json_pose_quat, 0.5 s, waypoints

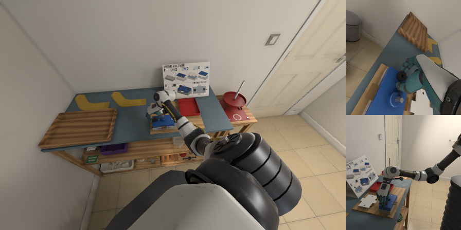R 519 -287 893, -1 -1 -100, 61 79 -1, 38, tips 15 21 125, 23 74 126, 7 73 126, -10 40 62, -22 40 56. Base. Head -41 50. Camera 51 -56 1539, 49 -42 -77, -65 -76 0
{"arm": {"position": [0.519, -0.287, 0.893], "rotation": [0.002, -0.325, -0.946, 0.006], "gripper": 0.038, "thumb": [0.015, 0.021, 0.125], "index": [0.023, 0.074, 0.126], "middle": [0.007, 0.073, 0.126], "ring": [-0.010, 0.040, 0.062], "little": [-0.022, 0.040, 0.056]}, "base": [0.000, 0.000, 0.000], "head": [-0.711, 0.868]}

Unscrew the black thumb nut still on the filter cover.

{"arm": {"position": [0.519, -0.286, 0.892], "rotation": [0.001, -0.784, -0.620, 0.001], "gripper": 0.037, "thumb": [0.016, 0.020, 0.125], "index": [0.023, 0.073, 0.126], "middle": [0.007, 0.073, 0.125], "ring": [-0.010, 0.040, 0.066], "little": [-0.022, 0.039, 0.059]}, "base": [0.000, 0.000, -0.001]}
